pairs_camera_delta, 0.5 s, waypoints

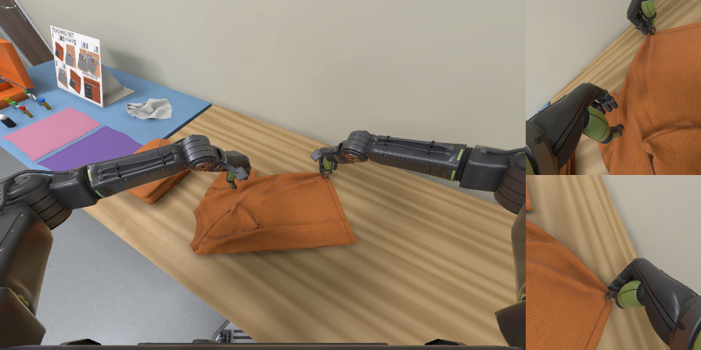R 214 -9 734, 3 69 72, -18 -71 68, 0, tips 13 39 125, 17 50 125, 4 48 126, -13 47 122, -28 49 109. L -74 18 657, 0 65 76, -54 64 -55, 35, tips 15 -22 124, 21 -72 125, 4 -71 125, -13 -72 122, -28 -74 109. Base. Head 0 50. Camera 590, 0 -64 -77

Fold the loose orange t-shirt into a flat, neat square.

R: position x=+0 y=+0 z=+0 grip=+1 thumb thumb_x=+4 thumb_y=+24 thumb_z=-9 index index_x=+2 index_y=-15 index_z=-6 middle middle_x=+1 middle_y=-8 middle_z=-4 ring ring_x=+0 ring_y=+0 ring_z=+0 little little_x=+0 little_y=+0 little_z=+0 | L: position x=-19 y=-65 z=+50 rotation rx=-1.2 ry=-1.9 rz=-0.7 grip=-1 thumb thumb_x=+0 thumb_y=+0 thumb_z=+1 index index_x=+0 index_y=+0 index_z=+0 middle middle_x=+0 middle_y=-1 middle_z=+0 ring ring_x=+0 ring_y=+1 ring_z=+0 little little_x=+0 little_y=+1 little_z=+0 | base forward=+0 left=+0 turn_left=+0.0 | head pan=+0.1 tilt=+0.0
